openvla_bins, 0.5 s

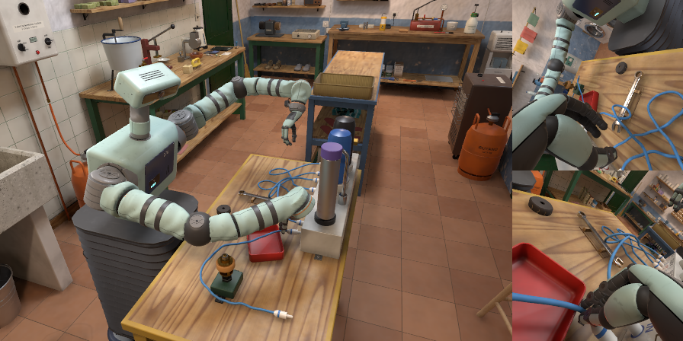R 92 191 1170, -10 86 50, 2 -50 86, 1, tips 15 28 107, 23 41 105, 7 43 107. L 137 -115 1381, 18 91 38, 62 -40 67, 22, tips 13 -22 104, 20 -57 105, 5 -57 105. Base. Camera 1662, -2 -86 -50

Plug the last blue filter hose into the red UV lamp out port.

125 133 118 128 128 128 0 128 128 128 128 128 128 128 128 128 128 128 128 128 128 128 69 128 128 128 128 128 128 128 128 128 128 128 128
